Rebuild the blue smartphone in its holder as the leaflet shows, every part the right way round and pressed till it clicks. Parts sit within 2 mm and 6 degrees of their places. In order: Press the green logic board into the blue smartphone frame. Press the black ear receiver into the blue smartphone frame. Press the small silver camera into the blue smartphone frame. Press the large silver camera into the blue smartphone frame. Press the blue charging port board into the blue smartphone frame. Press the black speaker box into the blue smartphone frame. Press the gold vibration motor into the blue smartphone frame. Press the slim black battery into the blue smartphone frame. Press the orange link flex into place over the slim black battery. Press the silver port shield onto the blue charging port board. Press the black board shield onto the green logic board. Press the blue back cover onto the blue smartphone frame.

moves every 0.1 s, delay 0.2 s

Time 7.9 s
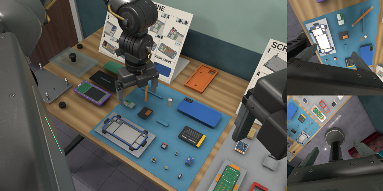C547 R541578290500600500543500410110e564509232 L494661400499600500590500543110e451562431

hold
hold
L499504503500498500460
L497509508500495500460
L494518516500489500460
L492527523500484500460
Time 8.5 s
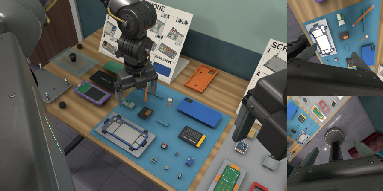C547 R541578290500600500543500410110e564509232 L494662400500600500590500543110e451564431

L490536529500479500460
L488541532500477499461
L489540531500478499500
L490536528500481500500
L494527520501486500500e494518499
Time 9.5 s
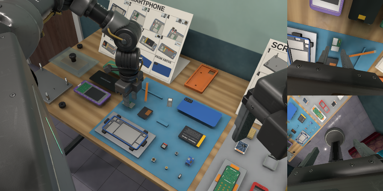C547 R541578290500600500543500410110e564509232 L486689421499600500558500581037e442579432

hold
L500505500
L500510500500499499500
L500511500
L500508500
L500505500
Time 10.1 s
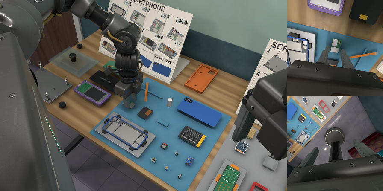C547 R541578290500600500543500410110e564509232 L486692421500600500557500582037e442581432

L500503500
hold
hold
L500500499500500500497
L500500499500500500496
L500500500500500500508
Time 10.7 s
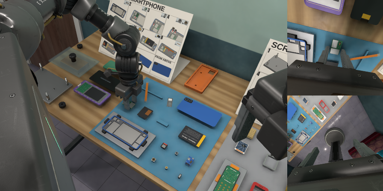C547 R541578290500600500543500410110e564509232 L487694421500600500558500582037e443582431

L500500500500500500508
L500500500500500500497
hold
L500500500500500500497
hold
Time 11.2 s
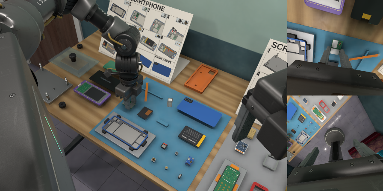C547 R541578290500600500543500410110e564509232 L487694421500600500558500582030e443582431

L500499500
L500498500
L500496500500500500497
L500492500
L500489500
L500489500
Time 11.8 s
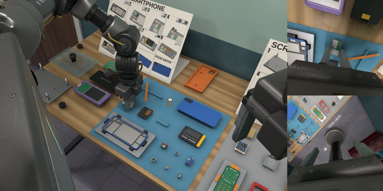C547 R541578290500600500543500410110e564509232 L487693421500600500558500582027e442581432

L500491499
hold
hold
hold
L498499498500504500500
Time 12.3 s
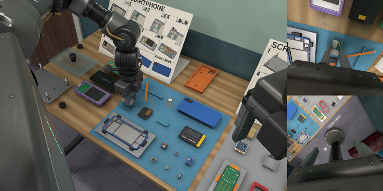C547 R541578290500600500543500410110e564509232 L487689421500600500558500582027e441579432

L496498494500510500500
L493498487500519500500
L490498481500527500500e498495501
L487497476500535500500
L486497473500539500500
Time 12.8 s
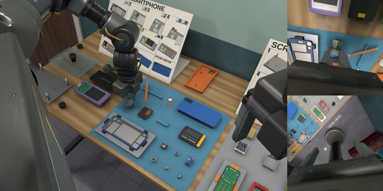C547 R541578290500600500543500410110e564509232 L485688419500600500568500573027e440579432

L485498471500541501500
L484500471500542501500e496508499
L484501471500542500500e495508499
L484501471499542500500
L485502473499540500500
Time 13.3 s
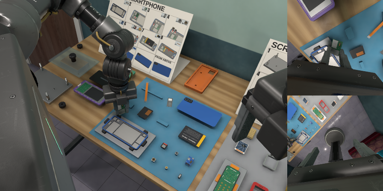C547 R541578290500600500543500410110e563509232 L478687406500600500599500515027e438579432

L487503475500536500500
L489502480500529500500
L492502485500521500500
L496504492500511500500
L499506497500505500500
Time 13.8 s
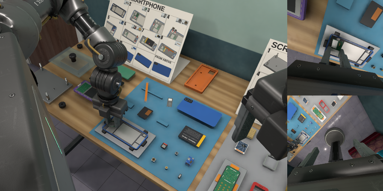C547 R541578290500600500543500410110e564509233 L471688393500600500588500452027e439583432

L500505500
L500502500
hold
hold
L500501500
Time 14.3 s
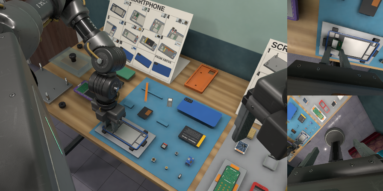C547 R541578290500600500543500410110e564509232 L470690391500600500582500443027e440584431

L500502500
L500503500
L500503500
hold
L500501500500500500505
L500501500
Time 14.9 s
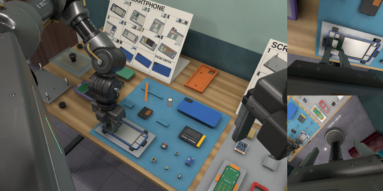C547 R541578290500600500543500410110e564509232 L470691391500600500582500443027e440585431

hold
hold
hold
L500499500
L500497500
L500495500
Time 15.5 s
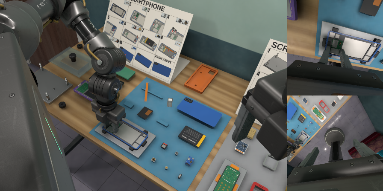C547 R541578290500600500543500410110e564509232 L470691391500600500582500443032e440585431

L500495500
hold
hold
hold
L501500502500500500476
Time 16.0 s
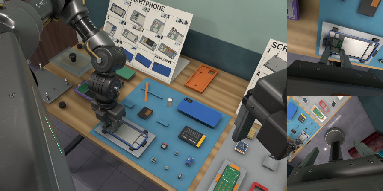C547 R541578290500600500543500410110e564509232 L470690391500600500582500443032e439584431

L502499503
L503499505
L502500505
L501502503
L500504501
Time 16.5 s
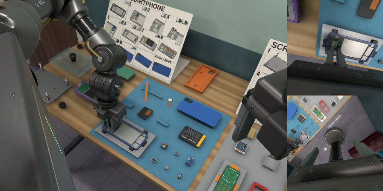C547 R541578290500600500543500410110e564509232 L471690392500600500582500443006e439584431

L500504500
L500503500
L500502498
L499502497
L499503497
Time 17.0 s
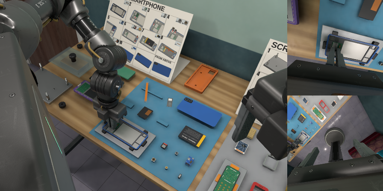C547 R541578290500600500543500410110e564509232 L471691393500600500582500443006e439584431

L499505498e503501500
Le503501500
hold
hold
hold
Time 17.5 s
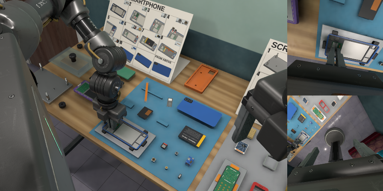C547 R541578290500600500543500410110e564509232 L471691393500600501582500443006e440584431

L499501499
L499497499499500500535
L499495499
L500494499
L500495499
hold
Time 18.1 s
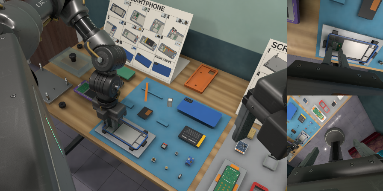C547 R541578290500600500543500410110e563509232 L471690392500600500582500443034e439583431

L500498500
hold
hold
hold
L500500500500500500467
hold
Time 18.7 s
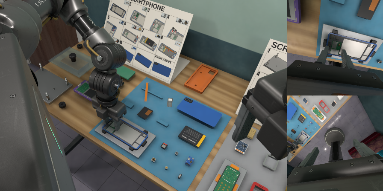C547 R541578290500600500543500410110e563509232 L471689392500600500582500443041e439583432

hold
hold
hold
hold
hold
hold
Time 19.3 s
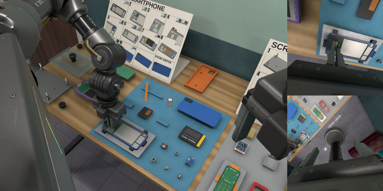C547 R541578290500600500543500410110e563509232 L471689392500600500582500443005e439583432

L500501500
L500504501
L500507501
L500506500
L500504499
L501502499
L501501500
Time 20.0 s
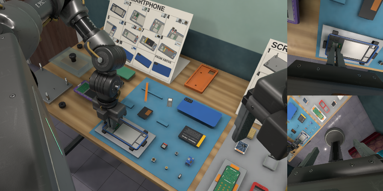C547 R541578290500600500543500410110e563509232 L471691393500600500582500443005e439584431

hold
L499500501
hold
L498500499
L499500498
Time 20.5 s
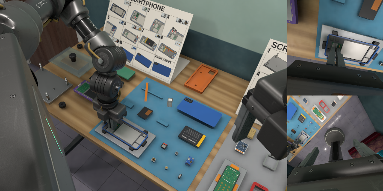C547 R541578290500600500543500410110e563509232 L471691393500600500582500443005e439584431

L501500498
L502500499
L502500501
L501502501
L499505501
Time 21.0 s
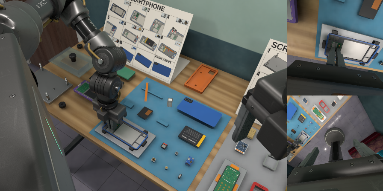C547 R541578290500600500543500410110e563509232 L471691392500600500582500443005e440584431

L499505500
hold
hold
L499499500
L500494499500499501517
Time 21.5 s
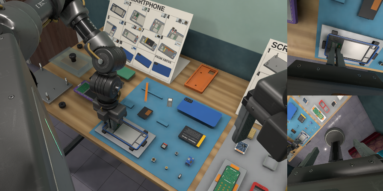C547 R541578290500600500543500410110e563509232 L471691392500600500582500443005e439584431

L506492495500495500500
L515492488500490500500
L525494479500482500500e540501495
L535494471500475500500
L542494466500469500500
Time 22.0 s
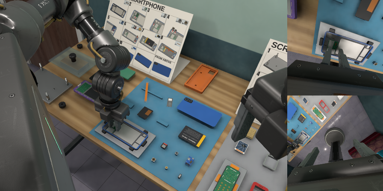C547 R541578290500600500543500410110e563509232 L475689389500600500587500451022e443584431

L546495463500466500500
L547496462500465500500
L546498462500465501500e562504470
L547499461500465500500e558504466
L547501461500465500500e553505463
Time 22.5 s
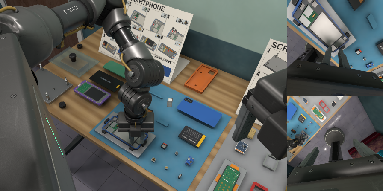C547 R541578290500600500543500410110e563509232 L496687372500600500600500504022e472587423

L547502461500465500500
L546504462500465500500
L542504465500468500500
L536505470500472499500
L526503479500480499500
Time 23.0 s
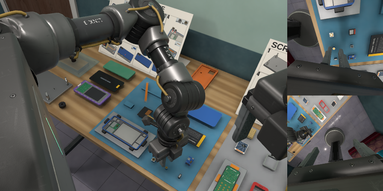C547 R541578290500600500543500410110e563509233 L520688353499600500580500560022e498590405

L517502487500488499500
L508501494500494500500
hold
hold
hold
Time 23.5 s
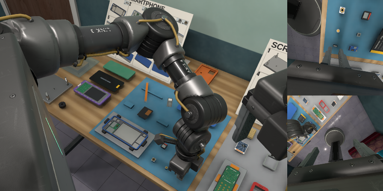C547 R541578290500600500543500410110e563509232 L530689345500600500562500579022e506593394

L499506499500499500500
L499511499500498499500
L499512500
L500508500
L500505500
L500503499
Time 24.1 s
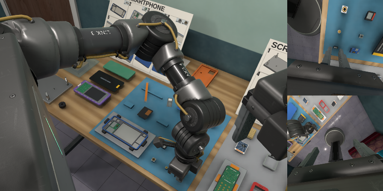C547 R541578290500600500543500410110e563509232 L529692345500600500560500580022e506596394

L500501500
hold
L500500500500500500497
L500500500499500500496
L500500500499500500508
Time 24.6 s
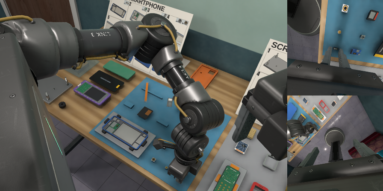C547 R541578290500600500543500410110e563509232 L529694345500600500560500580022e506597393

L500499500500500500497
hold
hold
L500500500500500500497
hold
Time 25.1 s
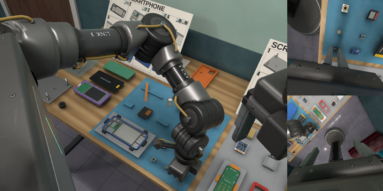C547 R541578290500600500543500410110e563509232 L529694345500600500560500580015e505597394

hold
L499498500
L500496500
L500492500
L500489500e503490501
L500489500
L500492500
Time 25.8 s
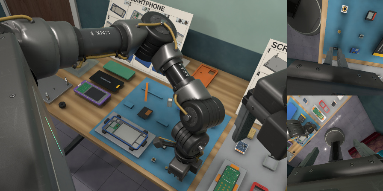C547 R541578290500600500543500410110e563509232 L529692345500600500560500580015e506596394

L500496500
hold
hold
L495499504
L489498509
L479497519500499500500
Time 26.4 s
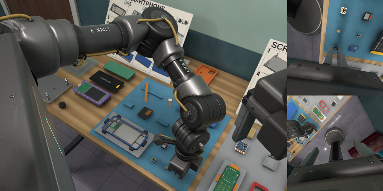C547 R541578290500600500543500410110e563509232 L529689345500600500560500580015e506593394

L470496527
L460496534
L455496539e460493537
L452497541500500501500
L453498540
